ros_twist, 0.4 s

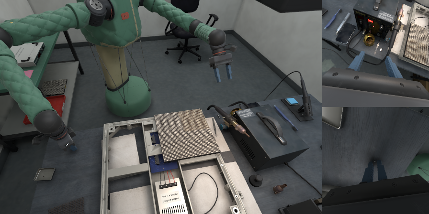R 519 -899 14, 2 6 -100, -96 28 0, 13. L 976 -231 183, 55 -38 -74, -58 -82 0, 60. Camera 1059 -1004 727, -35 57 -74, 84 54 2

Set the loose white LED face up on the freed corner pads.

right_twist: {linear: {x: -0.001, y: 0.001, z: -0.004}, angular: {x: 0.00, y: 0.00, z: 0.00}}
right_gripper: {position: 0.007}
left_twist: {linear: {x: 0.000, y: 0.000, z: 0.000}, angular: {x: 0.00, y: 0.00, z: 0.00}}
left_gripper: {position: 0.060}
